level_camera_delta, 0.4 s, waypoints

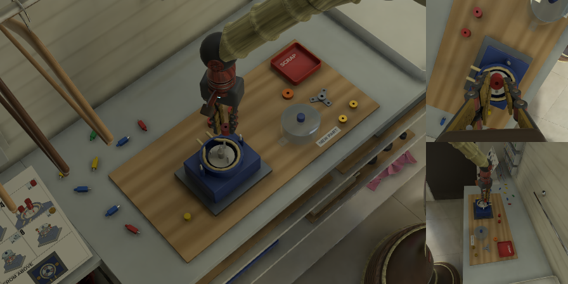R -59 1370 929, 0 100 0, 93 0 -37, 22. Camera 1563, -5 84 54, 100 7 0

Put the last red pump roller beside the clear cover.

R555519564500500499494
